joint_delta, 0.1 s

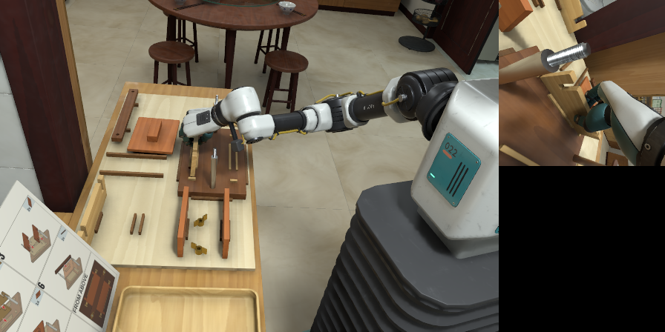R joints -4 51 114 11 -76 17, 423 -511 84, -6 -50 -86, 99 -13 1, 8, tips 15 35 125, 21 59 126, 4 57 126, -13 54 122, -28 53 109. Torso joints 393. Base. Camera 626 410 777, -29 -72 -63, -95 30 10

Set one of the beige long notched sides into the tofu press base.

R533473483501472454492t498509497i500494498m500499500r500498499l500500500 B500500500
